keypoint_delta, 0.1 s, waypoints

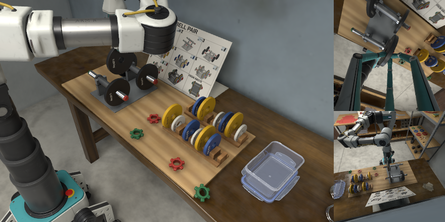R -183 505 941, 0 100 -1, 71 0 -71, 4, tips 0 -16 198, 3 4 199, -3 4 198. Base. Camera 797, 0 66 75, 100 0 0

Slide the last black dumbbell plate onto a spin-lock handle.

R443496548457500544541500458t500539482i457472468m543473469 B500500500
